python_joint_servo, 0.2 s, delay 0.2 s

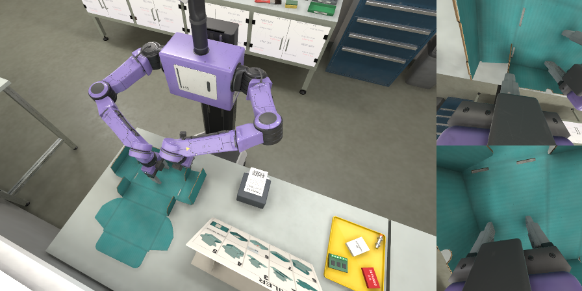R joints 82 28 88 93 -66 -90 -1, 502 -32 17, 0 18 -98, 100 3 0, 69. L joints 106 31 73 99 -35 -101 97, 445 81 96, -21 -1 -98, 3 -100 0, 0. Torso joints 698. Base. Camera 774 388 958, -47 -21 -86, -38 93 -2
right.servo_j([1.436, 0.492, 1.535, 1.617, -1.149, -1.574, -0.021])
right.gripper.move(0.069)
left.servo_j([1.842, 0.537, 1.270, 1.728, -0.613, -1.770, 1.689])
left.gripper.move(0.000)
torso.move(0.698)
base.move(0.000, 0.000, 0.000)

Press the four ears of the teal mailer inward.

right.servo_j([1.421, 0.492, 1.530, 1.615, -1.168, -1.558, -0.029])
right.gripper.move(0.070)
left.servo_j([1.860, 0.535, 1.282, 1.715, -0.634, -1.770, 1.679])
